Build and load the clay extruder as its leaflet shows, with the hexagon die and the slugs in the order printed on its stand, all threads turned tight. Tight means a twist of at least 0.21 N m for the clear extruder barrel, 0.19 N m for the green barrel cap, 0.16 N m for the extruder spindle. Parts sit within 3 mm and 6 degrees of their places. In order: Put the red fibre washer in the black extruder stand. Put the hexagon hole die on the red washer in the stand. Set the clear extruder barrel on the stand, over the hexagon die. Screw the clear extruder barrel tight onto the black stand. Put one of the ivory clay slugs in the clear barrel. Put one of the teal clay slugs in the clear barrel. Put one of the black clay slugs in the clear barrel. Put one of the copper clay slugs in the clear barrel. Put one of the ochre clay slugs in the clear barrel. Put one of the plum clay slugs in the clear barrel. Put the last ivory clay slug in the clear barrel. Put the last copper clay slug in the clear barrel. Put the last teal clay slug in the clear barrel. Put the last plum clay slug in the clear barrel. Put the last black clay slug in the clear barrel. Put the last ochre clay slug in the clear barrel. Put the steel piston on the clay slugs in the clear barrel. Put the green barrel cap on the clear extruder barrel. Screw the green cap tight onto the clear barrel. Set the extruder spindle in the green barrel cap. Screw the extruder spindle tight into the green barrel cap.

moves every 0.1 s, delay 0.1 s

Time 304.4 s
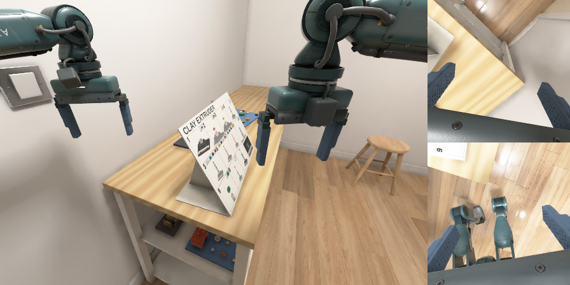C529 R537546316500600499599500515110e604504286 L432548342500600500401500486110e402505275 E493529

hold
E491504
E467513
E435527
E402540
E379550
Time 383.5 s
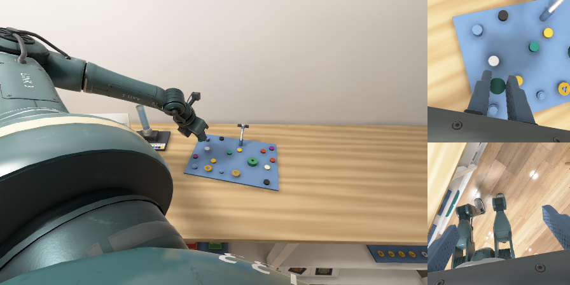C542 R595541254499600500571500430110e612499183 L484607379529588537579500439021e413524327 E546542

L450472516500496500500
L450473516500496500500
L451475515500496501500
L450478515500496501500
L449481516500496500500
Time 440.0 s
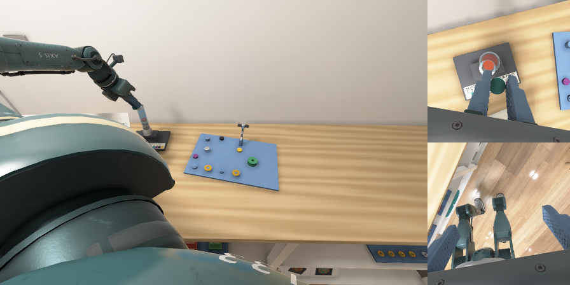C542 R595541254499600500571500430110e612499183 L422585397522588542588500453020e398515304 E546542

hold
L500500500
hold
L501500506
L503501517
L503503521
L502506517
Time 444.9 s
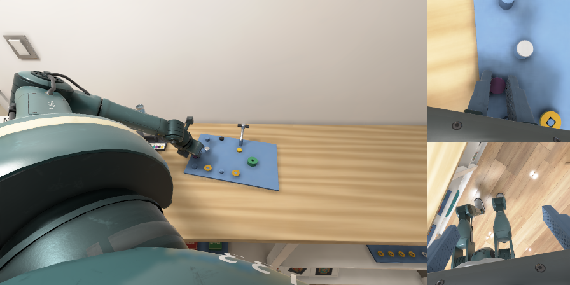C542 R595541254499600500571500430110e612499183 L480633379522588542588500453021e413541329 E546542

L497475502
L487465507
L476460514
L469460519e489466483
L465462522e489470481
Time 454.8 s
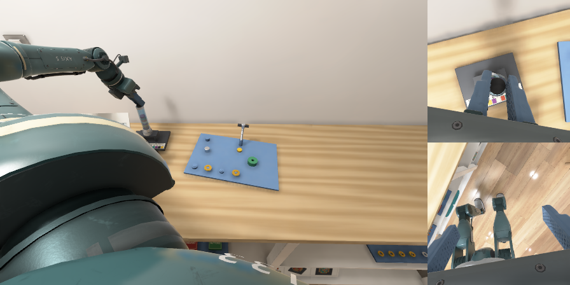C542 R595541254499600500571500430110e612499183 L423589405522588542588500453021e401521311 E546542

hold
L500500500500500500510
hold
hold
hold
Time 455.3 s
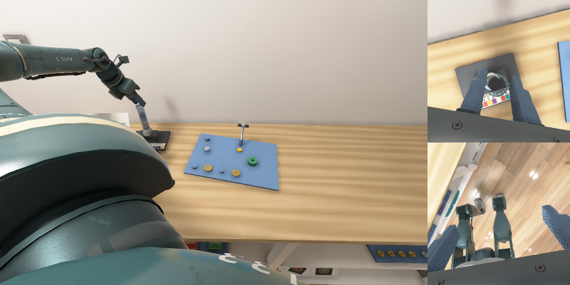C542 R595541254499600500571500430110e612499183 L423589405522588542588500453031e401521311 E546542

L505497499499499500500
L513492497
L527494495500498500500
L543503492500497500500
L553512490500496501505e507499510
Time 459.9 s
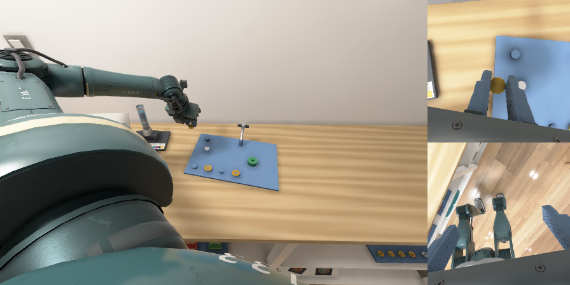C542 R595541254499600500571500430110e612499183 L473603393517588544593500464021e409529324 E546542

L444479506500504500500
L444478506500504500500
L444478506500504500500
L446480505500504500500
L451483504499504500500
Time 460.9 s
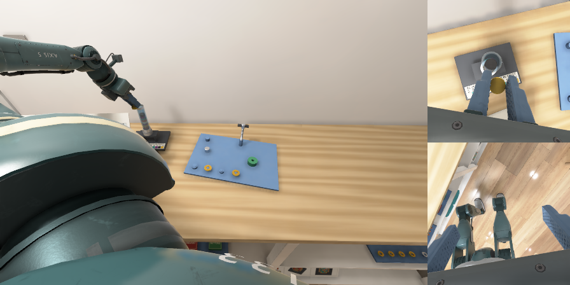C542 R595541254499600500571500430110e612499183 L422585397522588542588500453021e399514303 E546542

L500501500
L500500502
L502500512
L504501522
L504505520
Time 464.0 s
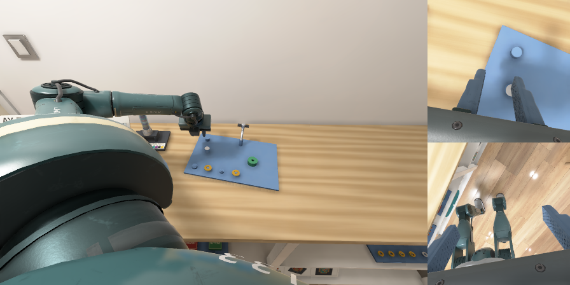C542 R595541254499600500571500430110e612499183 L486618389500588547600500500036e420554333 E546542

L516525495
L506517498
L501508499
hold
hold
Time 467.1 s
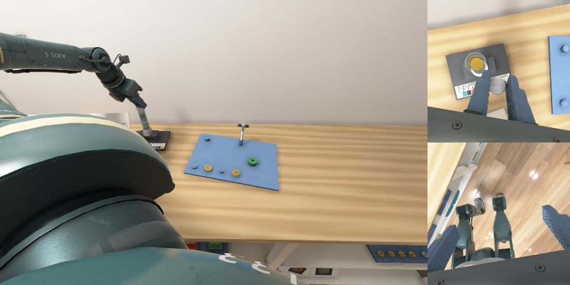C542 R595541254499600500571500430110e612499183 L425585397522588542589499455021e399513304 E546542

L488497502500503501500
hold
hold
hold
hold
L502500511
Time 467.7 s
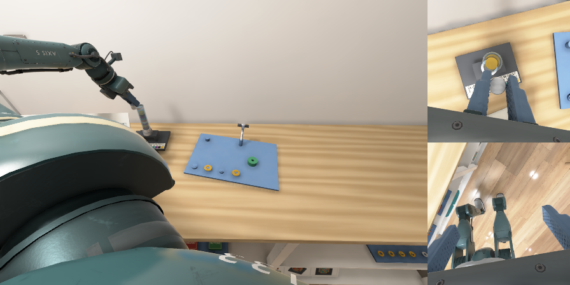C542 R595541254499600500571500430110e612499183 L422584397522588541588500453021e398514303 E546542

L504501522
L504505521
L502507514
L501506506
L501506501
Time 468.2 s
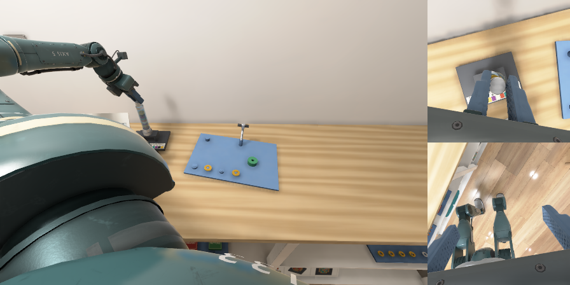C542 R595541254499600500571500430110e612499182 L423586405522589541588500453021e401519310 E546542

L500506500
L500506500
hold
hold
hold
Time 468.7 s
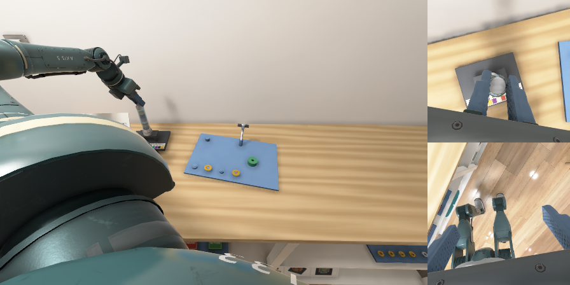C542 R595541254499600500571500430110e612499183 L423589405522588541588500453021e401520311 E546542

L500500500500500500510
L500500500500500500509
hold
hold
L504497498
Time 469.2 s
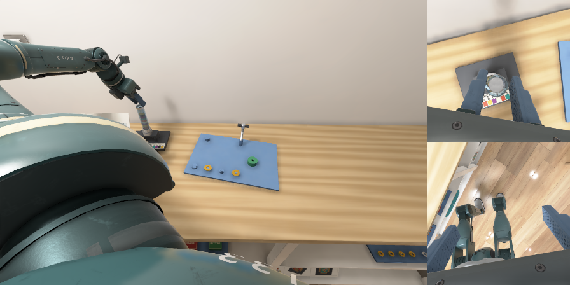C542 R595541254499600500571500430110e612499183 L423589405522588541588500453030e401520311 E546542

L512492496499500501500
L526494491497500502500
L542503486495500502500
L552510483495500503520
L556513482494500503500e509506515
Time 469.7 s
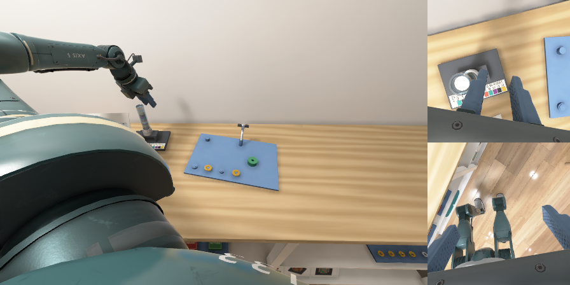C542 R595541254499600500571500430110e612499183 L438588401520591536588500453030e403517313 E546542

L556515481494500503500e510515519
L555517481494500503500e512525523
L555518482494500503500
L555519482494500503500
L554520482494500503500
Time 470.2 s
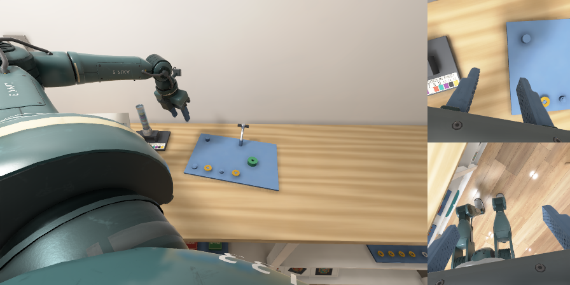C542 R595541254500600500571500430110e612499183 L473599390513596525588500453050e411533327 E546542

L554520482494500503500
L554519482494500503500
L554519482494500503500
L555520482494500504500
L555520482494500504500
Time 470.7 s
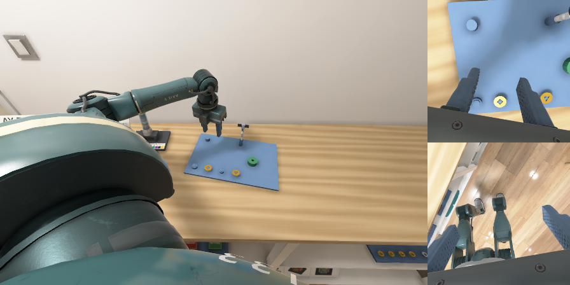C542 R595541254500600500571500430110e612499183 L503610381507599513588500453050e434563338 E546542

L555519481495500503500
L554519481495500503500
L552520482494500503500
L550521483494501503500
L538521487496501502500
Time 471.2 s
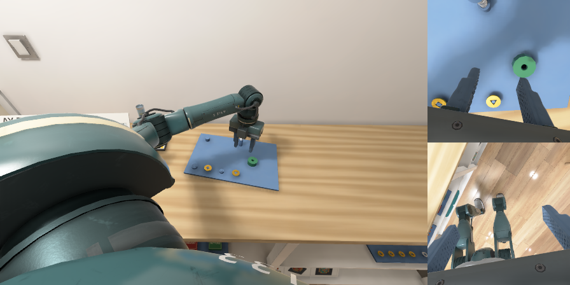C542 R595541254500600500571500430110e612499183 L533621372500600501588500453050e464574341 E546542

L520521493
L506517498
L501508500
hold
hold
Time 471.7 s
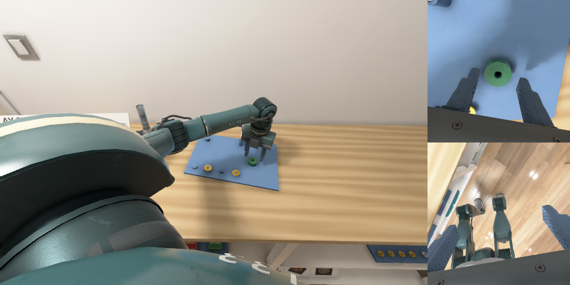C542 R595541254499600500571500430110e612499183 L538627370500600500588500453050e470576339 E546542

L500500500
L500505500500501500500
L499512499500505500500
L499515499500506500500
L499514500
L500510500500501500460
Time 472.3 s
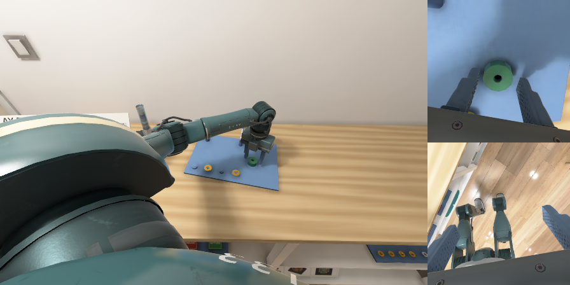C542 R595541254499600500571500430110e612499183 L538632370500600500585500448050e470577339 E546542

L500505500500500500460
L500501500500500500460
L500500500500500500490
L499492501500500500490
L498479501500500500490
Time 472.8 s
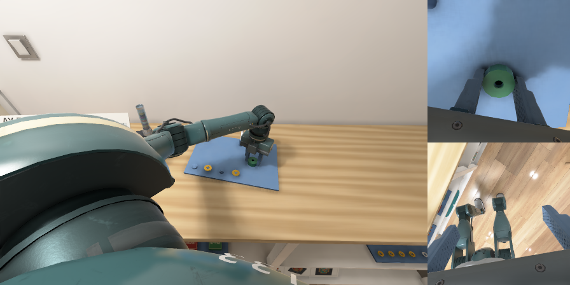C542 R595541254499600500571500430110e612499183 L538634370500600500585500447039e470578338 E546542

L487470506500490500500
L468469512500472500500
L454472517499460500500
L448475519499456500500
L446476519499455501500
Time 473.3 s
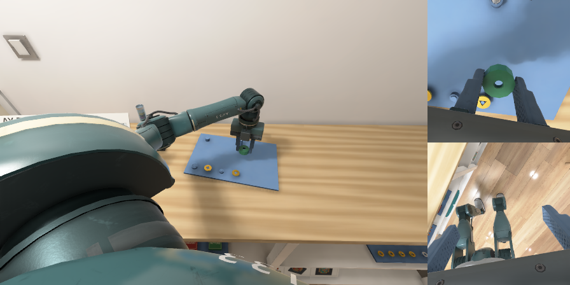C542 R595541254499600500571500430110e612499183 L525620375501600500598499481039e459573340 E546542

L446477519499455501500
L446477520500455500500
L446477520500454500500
L446477520499454501500
L446477520499455501500
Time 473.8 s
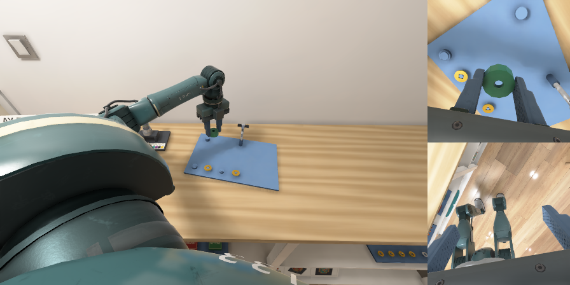C542 R595541254499600500571500430110e612499183 L492605386501600500571499571039e433563338 E546542

L446477520500455500500e474482493
L446477520500455500500e477481493
L446478520499455501500
L445479520499455501500
L445481520500454501500
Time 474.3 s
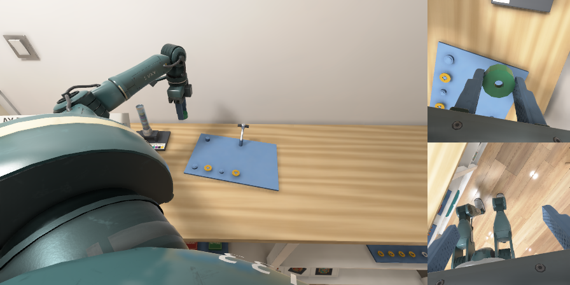C542 R595541254499600500571500430110e612499183 L461593396500600500491500600039e421551334 E546542

L444484521500454500500
L445487521500456500500
L446488520500458501500
L457494516500466501500
L473503510500478501500
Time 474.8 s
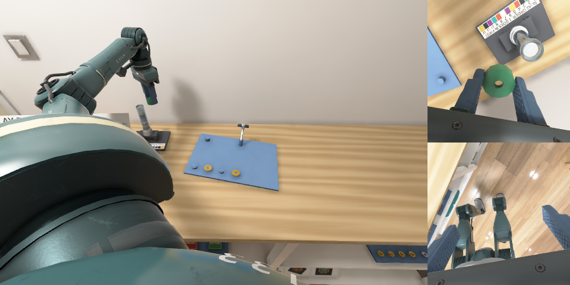C542 R595541254499600500571500430110e612499183 L431585407501600500420501559039e421547335 E546542

L487506505500489501500
L496503502500496501500
hold
hold
hold
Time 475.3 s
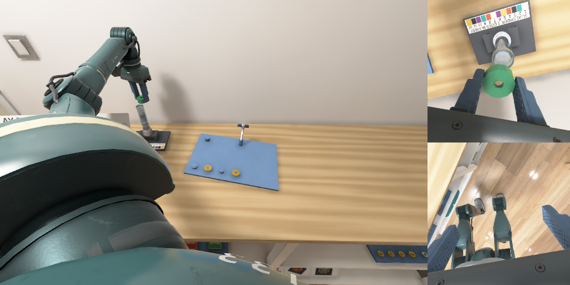C542 R595541254499600500571500430110e612499183 L425586408500600500411500546039e422548335 E546542

hold
L495502494
L491504487
L493504489
L498505493
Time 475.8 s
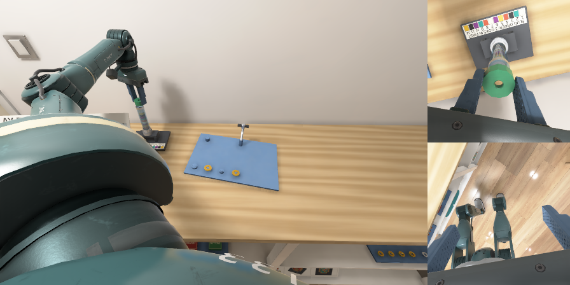C542 R595541254499600500571500430110e613499183 L423588405500600500411500546039e415542331 E546542

L500506497
L499504499
L500503500
L500504500
L500503500
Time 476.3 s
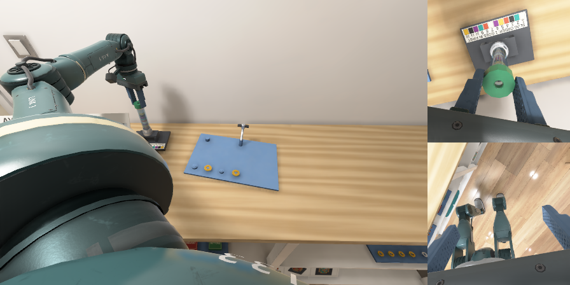C542 R595541254499600500571500430110e612499183 L423590404500600500411500547039e413538329 E546542

hold
hold
L500501501500522500500
L500501501501545500500
L500501501501552500500
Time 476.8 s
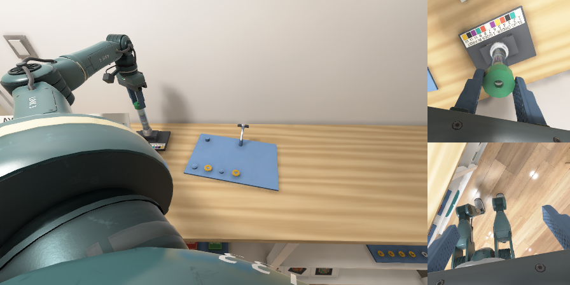C542 R595541254499600500571500430110e612499183 L423590404500600500425500566039e413538330 E546542

L500501501500552500500
L501501501500552500500
L501501501501553500500
L501501501501553499500
L501501501501552499500
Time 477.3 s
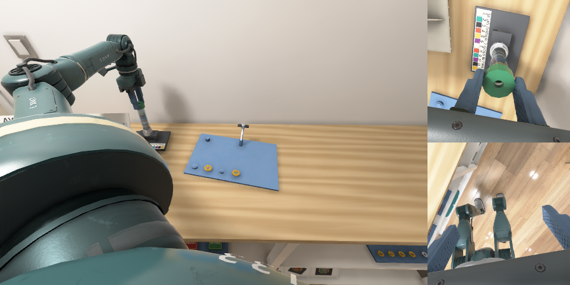C542 R595541254499600500571500430110e612499183 L423590404500600500516500599039e414539329 E546542

L501501501501552499500
L501501501501553499500
L501501501501553499500
L501501500501553499500
L501501500501552499500
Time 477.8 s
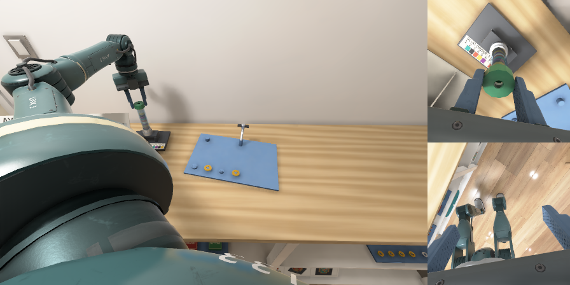C542 R595541254499600500571500430110e612499183 L423590404499600500595501530039e413538329 E546542

L501501500500552499500
L501501500500553499500
L501501500500553499500
L500501500500552499500
L500501500500552499500
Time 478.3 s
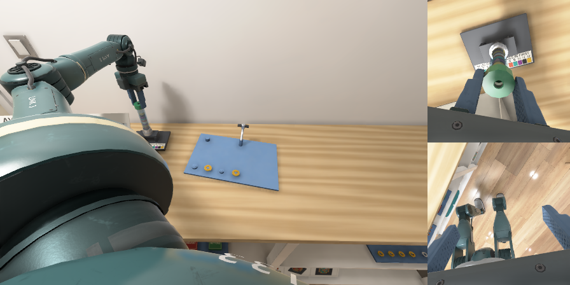C542 R595541254499600500571500430110e612499183 L423590404499600500577501436039e413538329 E546542

L500501500500553499500
L500501500500553499500
L500501500500552499500
L500501500500552499500
L500501500500552499500
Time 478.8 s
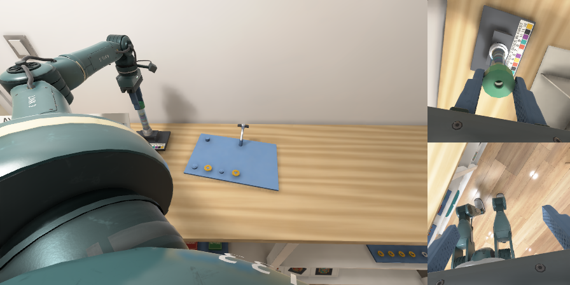C542 R595541254499600500571500430110e612499183 L423590404500600500496500400039e413538329 E546542

L500501500500552500500
L500501500501553500500
L500501500501553500500
L500501500500552500500
L500501501500549499500
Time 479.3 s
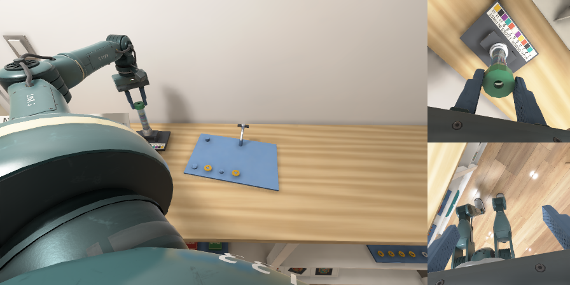C542 R595541254499600500571500430110e612499183 L423590404500600500414500450039e413537329 E546542

L500501501500530499500
L500501501500510500500
hold
hold
L500501500501500500510
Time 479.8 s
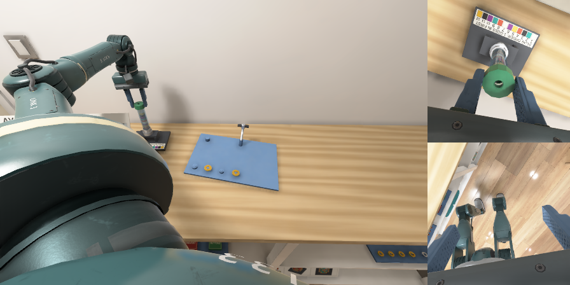C542 R595541254499600500571500430110e612499183 L423590404500600500401500484039e414539330 E546542

hold
hold
hold
L500500501500496499500
L500500500499477499500
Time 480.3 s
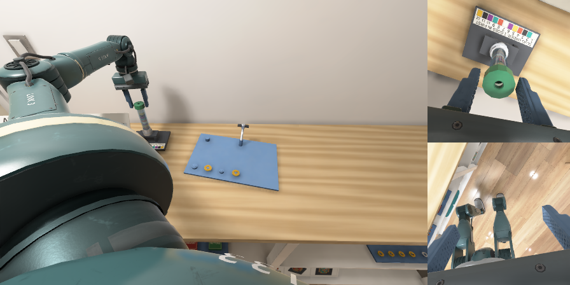C542 R595541254499600500571500430110e612499183 L423591404500600500401500484049e413536329 E546542

L500500500499458500500
L500500500500450501500
L500500500500448500500
L500499500499447500500
L500500500499447500500
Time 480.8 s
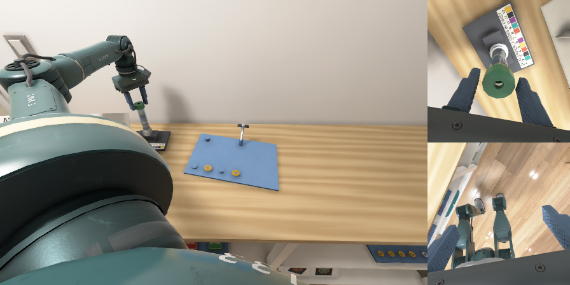C542 R595541254499600500571500430110e612499183 L422591404500600500446500416049e413537329 E546542

L500501500500448500500
L500500500500448500500
L500499500499448500500
L500500500499448500500
L500500501500448501500
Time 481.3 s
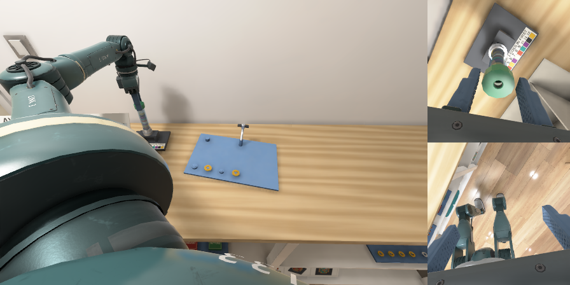C542 R595541254499600500571500430110e612499183 L423591404501600500542499409049e413537329 E546542

L500500500500448501500
L500500500500448500500
L500500501499447500500
L500500500499447500500
L500501500500448500500
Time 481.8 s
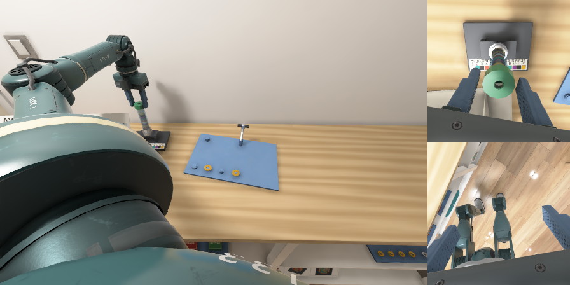C542 R595541254499600500571500430110e612499183 L423591404500600500600500497049e414539329 E546542

L500499500500448501500
L500500500499448500500
L500501500499448500500
L500500500500448500500
L500499500500448500500
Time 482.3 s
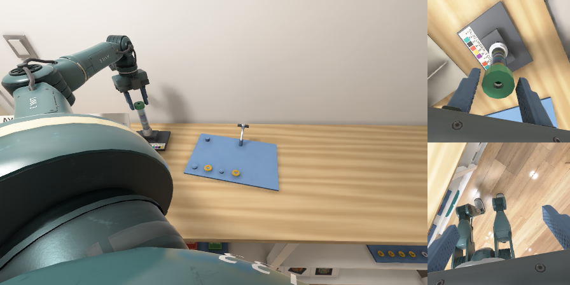C542 R595541254499600500571500430110e612499183 L423591404500600500556500583049e413537329 E546542

L500499499499448500500
L500501500499447500500
L500501500499447500500
L500500500499448500500
L500500500500452501500
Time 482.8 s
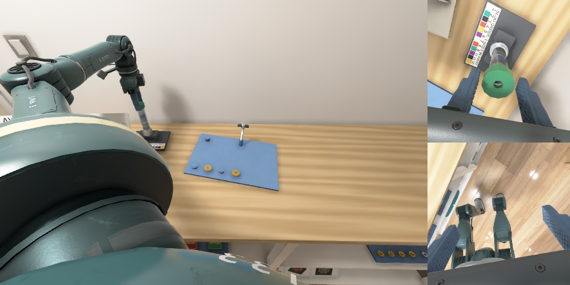C542 R595541254499600500571500430110e612499183 L423591404500600500460500592049e413538329 E546542

L500500500500470501500
L500500499500490500500
hold
L500500500500500500460
L500500500500500500460
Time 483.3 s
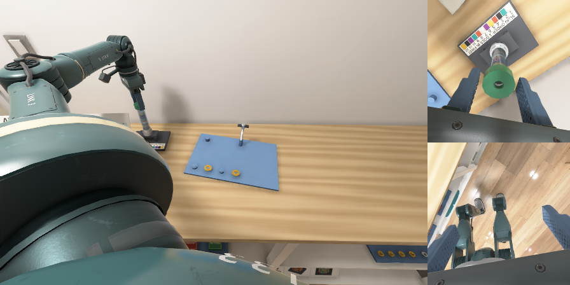C542 R595541254499600500571500430110e612499183 L423591404500600500437500578045e413537329 E546542

L500500500500500500460
L500499500500500500490
L500499500500504500490
L500499500500523500490
L500500500500542500500
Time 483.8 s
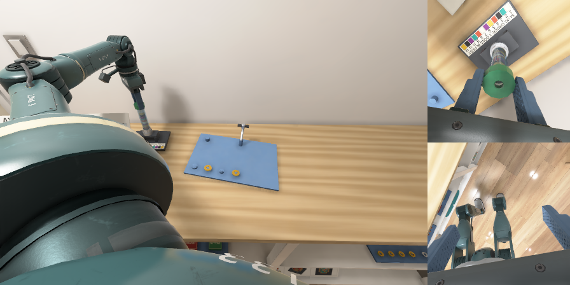C542 R595541254499600500571500430110e612499183 L423591404500600500443500582039e413537329 E546542

L500500500500550500500
L500500500500552500500
L500500500501553499500
L500500500501553499500
L500500500501552500500
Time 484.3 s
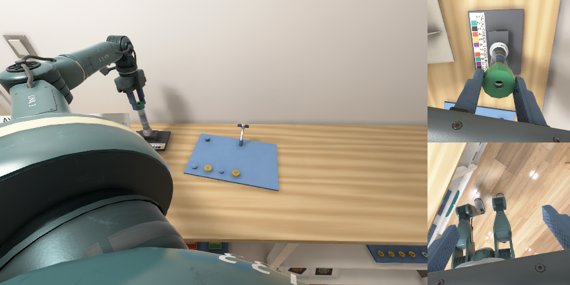C542 R595541254499600500571500430110e612499183 L423591404500600500544500590039e413537329 E546542

L500500501501552500500
L500500501501552500500
L500500501501552500500
L500500501501553499500
L500500500500553499500
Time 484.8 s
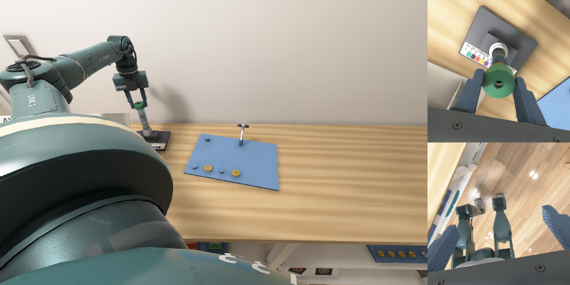C542 R595541254499600500571500430110e612499183 L423591404500600500598500521039e413537329 E546542

L500500500500552499500
L501500500501552499500
L501500500501553499500
L501500500500553499500
L501500500500552500500
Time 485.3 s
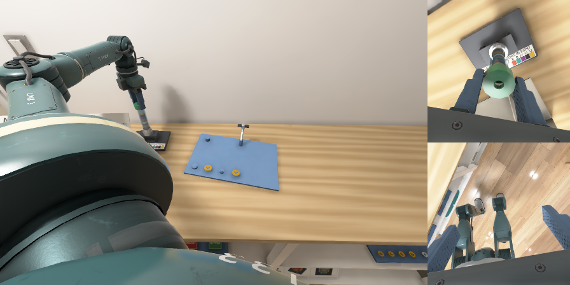C542 R595541254499600500571500430110e612499183 L423591404500600500569500428039e413536329 E546542

L501500500500552499500
L501500500500552499500
L501500500501552500500
L501500500500553500500
L501500500500553499500
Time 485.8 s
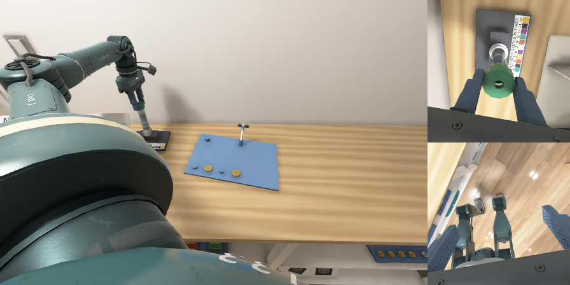C542 R595541254499600500571500430110e612499183 L423591404499600500477500403039e413536329 E546542

L501500500500552499500
L500500500501552500500
L500500500501553499500
L500500500500549499500
L501499500500530500500
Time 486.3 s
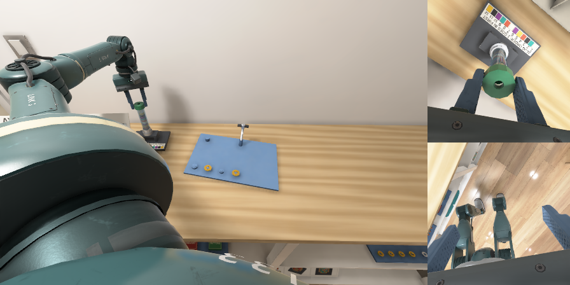C542 R595541254499600500571500430110e612499183 L422591404500600500403500475039e413538329 E546542

hold
hold
hold
L500499500500500499510
L500499500500500499509
